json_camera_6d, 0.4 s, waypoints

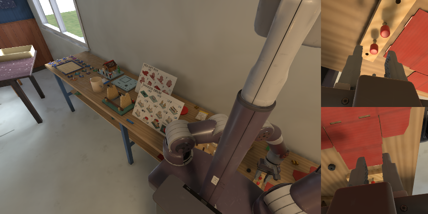R 691 456 741, -16 66 73, -65 48 -58, 25. L 563 402 922, -10 85 51, 90 30 -33, 37. Base. Camera 993, 0 -76 -65
{"right": {"position": [0.691, 0.456, 0.741], "rotation": [0.740, 0.571, -0.356, -0.653, 0.484, -0.582], "gripper": 0.025}, "left": {"position": [0.563, 0.402, 0.922], "rotation": [0.434, -0.428, 0.793, 0.895, 0.300, -0.329], "gripper": 0.037}, "base": [0.000, 0.000, 0.000]}

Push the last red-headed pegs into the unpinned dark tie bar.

{"right": {"position": [0.691, 0.456, 0.741], "rotation": [0.740, 0.570, -0.357, -0.653, 0.483, -0.583], "gripper": 0.025}, "left": {"position": [0.561, 0.428, 0.938], "rotation": [0.435, -0.429, 0.792, 0.895, 0.299, -0.330], "gripper": 0.037}, "base": [0.000, 0.000, 0.000]}
